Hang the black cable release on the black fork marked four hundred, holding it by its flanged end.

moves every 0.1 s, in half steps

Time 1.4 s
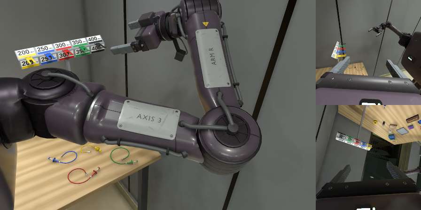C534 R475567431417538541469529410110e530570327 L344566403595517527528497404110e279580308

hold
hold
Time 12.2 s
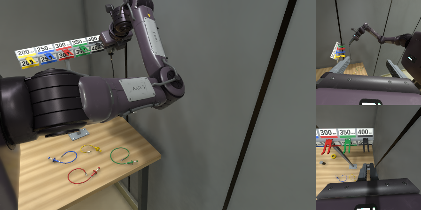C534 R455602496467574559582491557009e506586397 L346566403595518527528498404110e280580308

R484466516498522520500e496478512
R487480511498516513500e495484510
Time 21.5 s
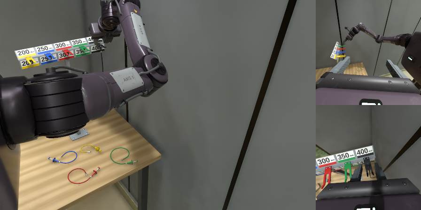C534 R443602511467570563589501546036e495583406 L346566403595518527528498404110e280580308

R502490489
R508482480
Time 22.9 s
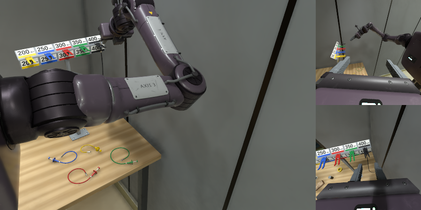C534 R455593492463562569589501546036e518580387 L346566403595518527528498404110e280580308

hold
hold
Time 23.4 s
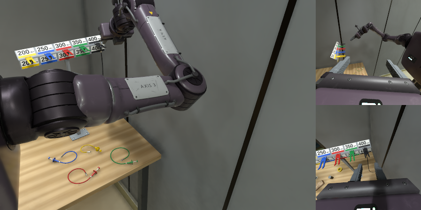C534 R456593492463562569589501546036e518580387 L346566403595518527528498404110e280580308

hold
hold
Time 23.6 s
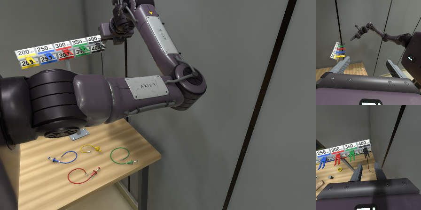C534 R456593492463562569589501546036e518580387 L346566403595518527528498404110e280580308

hold
hold
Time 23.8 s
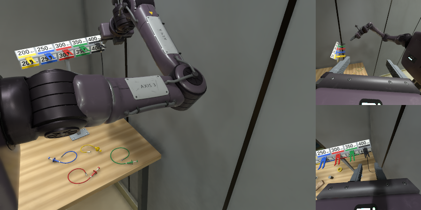C534 R456593492463562569589501546036e518580387 L346566403595518527528498404110e280580308

hold
hold
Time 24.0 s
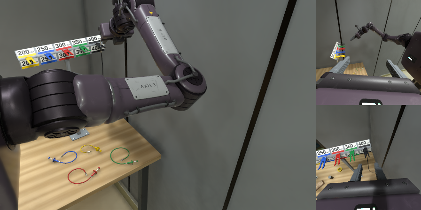C534 R456593492463562569589501546036e518580387 L346566403595518527528498404110e280580308

done
